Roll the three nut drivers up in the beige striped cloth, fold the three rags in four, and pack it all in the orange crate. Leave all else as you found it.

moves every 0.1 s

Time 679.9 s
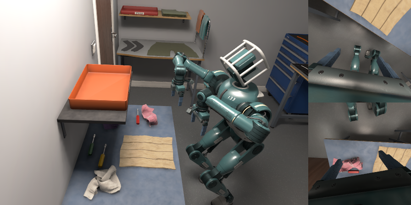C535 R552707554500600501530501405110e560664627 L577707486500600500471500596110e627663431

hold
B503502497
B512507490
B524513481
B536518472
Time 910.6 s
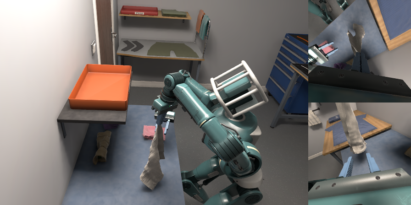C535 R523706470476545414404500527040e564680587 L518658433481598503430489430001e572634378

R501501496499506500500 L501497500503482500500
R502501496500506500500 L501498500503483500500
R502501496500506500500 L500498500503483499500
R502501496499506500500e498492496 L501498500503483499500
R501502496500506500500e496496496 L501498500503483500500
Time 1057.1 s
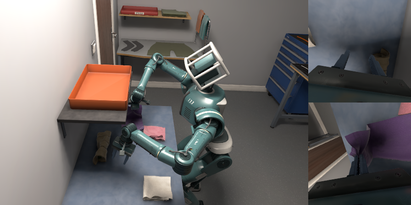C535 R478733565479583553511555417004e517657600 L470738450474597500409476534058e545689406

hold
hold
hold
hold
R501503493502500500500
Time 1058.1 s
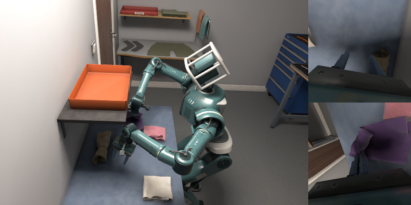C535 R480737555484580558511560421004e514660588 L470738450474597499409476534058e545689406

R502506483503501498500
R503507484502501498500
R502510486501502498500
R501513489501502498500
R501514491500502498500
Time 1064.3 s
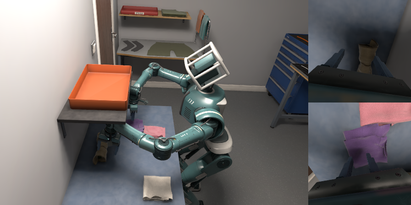C535 R480746551496600499516499401040e514683618 L450740470482598499402482512088e524690426

R500509516492499495500 L475503532502491498507
R500510515492498496500 L476503533502491498500
R500511513493498496500 L480503533501492498500
R500507508 L489502520501495499500
L496500506
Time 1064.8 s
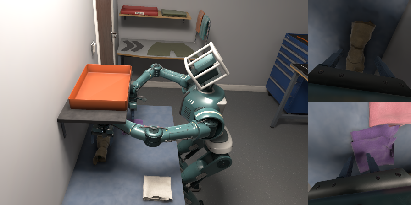C535 R480750558503599488518487402040e519689628 L440742484486599500401486498095e513690446

R500500499500500500500
R500500500
L500501500
R500503500 L501507499500500498500
R500507500 L501513500500500495500
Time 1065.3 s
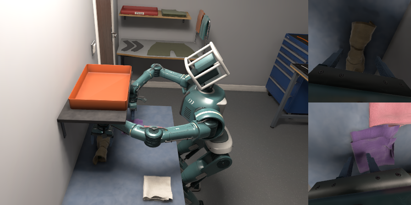C535 R480751558503599488518487402040e519689628 L440744484488599500401488498095e513691447

R500509500 L501516501500500494500
R500509500 L501516501500500495500
R499508499 L501516500500500495500
R499508499 L501515500500500495500
R500508500 L501515500500500496500
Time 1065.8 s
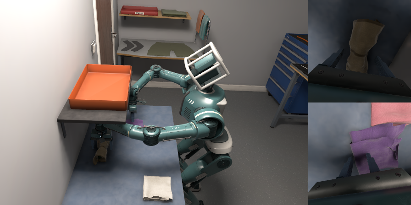C535 R480755557503599488518487402040e518691627 L441752484498600500400498499095e511695454

R500509500 L501515500500500497500
R500509500 L500515501
R500507500e499501498 L500514500
R500504500e500499500 L500509500
Re500499500
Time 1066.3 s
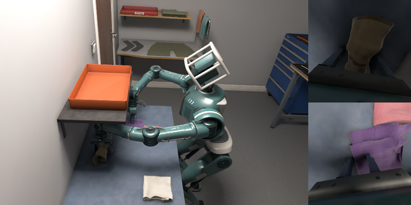C535 R480760557503599488518487402040e518693627 L441759484500600500400500498095e510699456

hold
L500500500500500500480
hold
hold
hold
hold
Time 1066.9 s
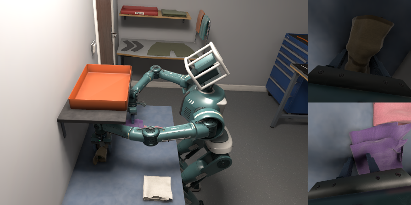C535 R480759558503599488518487402040e518693627 L441759484500600500400500498075e510699456

hold
L500499500500500500485
hold
L500500500
hold
L500500500500500500485
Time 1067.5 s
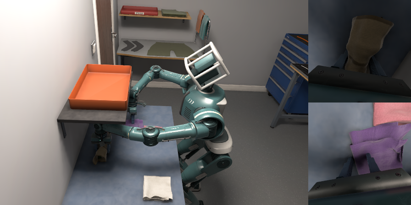C535 R480759558503599488518487402040e518693627 L441759485500600500400500498060e510699456

hold
hold
hold
L500500500500500500490
L500500500500500500490
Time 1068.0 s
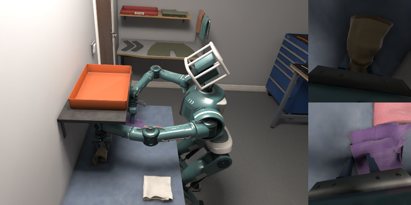C535 R480759558503599488518487402040e518693627 L441759485500600500400500499041e510699456

L500500500500500500495
hold
L500500500500500500490
L500500500500500500490
L500501500500500500490
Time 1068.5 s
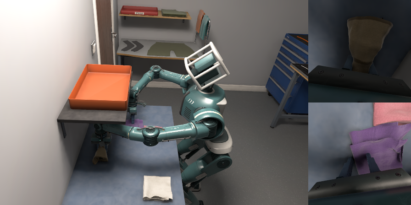C535 R480759558503599488518487402040e518693627 L441759485500600500400500498028e510699456

L500501500500500500490
L501500500500500500490
hold
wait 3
R500501500
R500502500
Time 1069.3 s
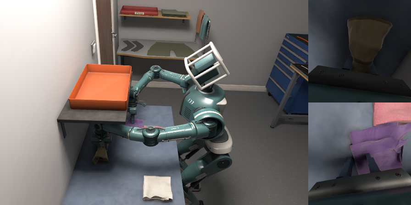C535 R480760558503599488518487402040e518693627 L441759485500600500400500498028e510699456

R500503500
hold
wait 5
R500502499499500500496
R500502498
R500502497498500500494
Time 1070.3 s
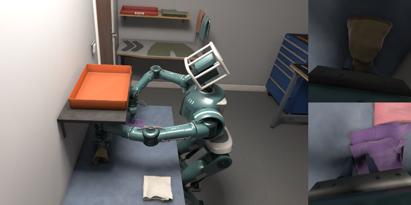C535 R480760558503599488518488402037e518693627 L441759485500600500400500498028e510699456

R501502496497500499500
R501501496497500499493
R501501495497500500500
R501501495496500500496
R501502496496500499500
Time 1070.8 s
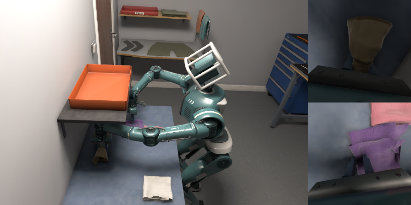C535 R480760556503599484518484403021e518694628 L441759485500600500400500498028e510699456

R501502497497500499495
R501501496
R501501496498500500494
R500501496
R500500496499500500493
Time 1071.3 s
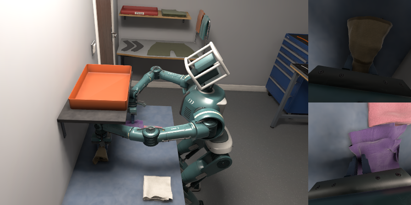C535 R481760555504598480518480404013e519694628 L441759485500600500400500498028e510699456

R501500495500500500493
R501500497500500500494
R500501499500500500494
R499502500500500500495
hold
hold
R499503500
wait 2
L499501500
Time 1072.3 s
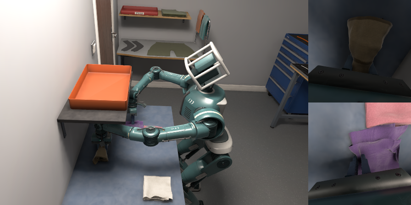C535 R481760553504598480518480404011e518695627 L441759485500600500400500498028e510699456

hold
hold
R500496502499501501500 L500497500
R500490504499501503500 L500494500500500501500
R500486506499501504500 L500492500
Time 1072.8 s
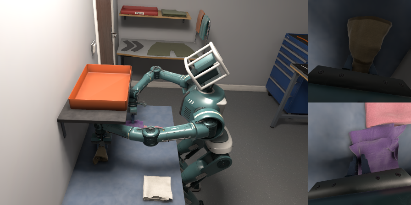C535 R481758554502598480517480404011e519694629 L441758485500600500400500498028e510698455

R500485507499502503500 L500491500
R501486508499502502500 L500492500500500501500
R501487508499502503500 L501491500
R501487508499502503500 L501491500500500501500
R501487509499502503500 L501492500
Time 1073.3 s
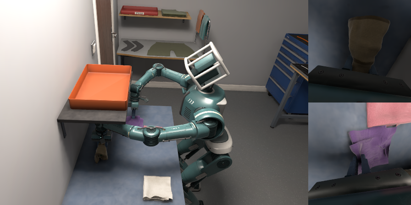C535 R481750558495597478515479403011e523691634 L441753484498600500400498498028e511696453

R501488509499501503500 L501492500500501501500
R501488509499501503500 L502492500
R501488510500502503500 L502492500501500501500
R501488510500502503500 L502492501
R501488510499502503500 L502492501500500501500
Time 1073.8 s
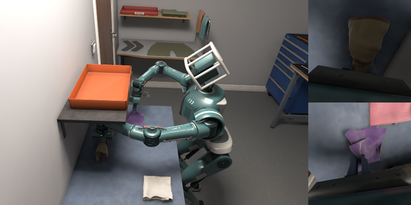C535 R482743564489597477513478403011e528688640 L442749485496600500400496499028e511694451

R501489511499502503500 L502493500
R501489511499502503500 L503493499500500501500
R501490510499501503500 L503493500
R501494506
R500498502 L501498500
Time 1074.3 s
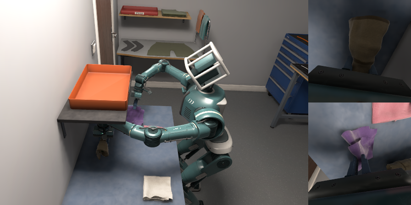C535 R482738569483595475512477403011e533687645 L443746485495600500400495499028e512692449

hold
hold
hold
L500500500
R501500500
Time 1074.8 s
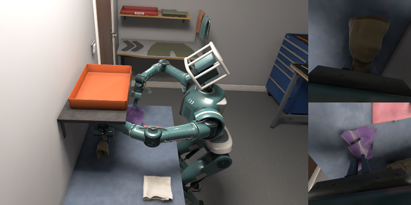C535 R482738569483595476512477403011e533687645 L444746484495600500400495499028e512692448

hold
hold
hold
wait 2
R503492505500501502500 L513498501500500502500
R506484509500502503500 L527496501500500505500
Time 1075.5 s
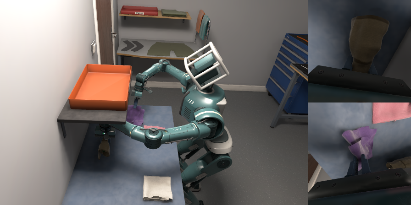C535 R483737570482595476512478403011e534687646 L446746485494600500400494499028e513692445

R508480510500502503500 L533495501501500505500
R508480508500502503500 L532495502501500504500
R508481507500502503500 L531496502501500504500e516494473
R509480507500502504500 L532495501501500504500
R510480506501501504500 L532495502500500504500
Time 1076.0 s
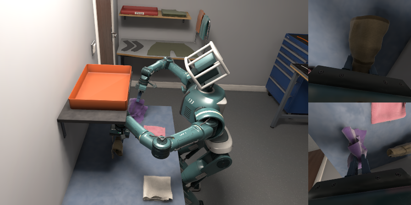C535 R488725575474594477509478403011e541683650 L465743485483599500401483499028e522690428

R510480506501501503500 L531495502500500504500
R509480505500502503500 L531494502500500504500
R509479504500502503500 L531493502500500505500
R510480503500502503500 L531491502500500505500
R509480503500502503500e509491503 L530490502501500504500
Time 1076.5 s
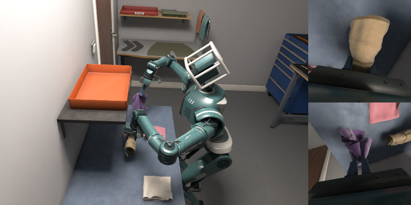C535 R493713577467592478507479402011e546680653 L483740486474597500403474499028e529689419

R509479502500502503500 L530489503501500504500
R509478502500501504500 L529487502500500504500e510493491
R509479502500501504500 L528484502500500504500e509489493
R509479502500502503500 L526482503500500504500
R508479501500502503500 L524479503500500505500
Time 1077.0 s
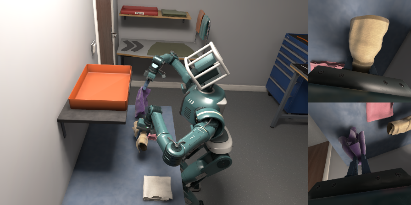C535 R498702578461590479506480402011e550676654 L497733486467594500406466499028e535685414

R507479501500502503500 L521475502500500504500
R507478501 L518473502500500502500
R507478500 L516471503
R507478500 L513470503
R507478500 L510468502
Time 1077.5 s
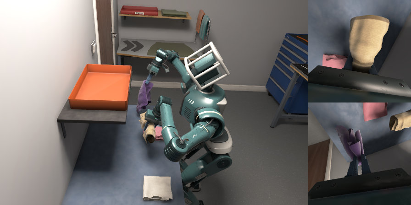C535 R502689578458589480504480402011e550672653 L507716488463593499407463499028e537678414

R506478500 L507467502
R506478499 L505467502e503481504
R505478499 L503467502
R505478500 L502467501
R504477500e501487495 L501467502
